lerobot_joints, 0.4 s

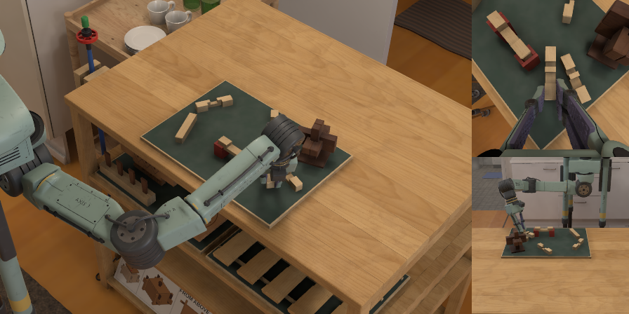R joints 82 91 -73 84 110 -94 126, 704 -291 53, 21 35 -91, 86 -51 0, 19. Torso joints 591. Base. Camera -163 -1250 1380, 44 56 -70, 79 -61 1
{"j1.pos": 82.1, "j2.pos": 91.5, "j3.pos": -72.6, "j4.pos": 83.7, "j5.pos": 109.7, "j6.pos": -93.8, "j7.pos": 126.1, "grip.pos": 16, "t1.pos": 591.4, "forward.pos": 0.0, "left.pos": 0.0, "turn_left.pos": 0.0}

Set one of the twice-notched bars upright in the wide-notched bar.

{"j1.pos": 77.2, "j2.pos": 101.5, "j3.pos": -68.7, "j4.pos": 74.3, "j5.pos": 115.1, "j6.pos": -102.7, "j7.pos": 123.5, "grip.pos": 9, "t1.pos": 590.9, "forward.pos": 0.1, "left.pos": -0.1, "turn_left.pos": 0.0}
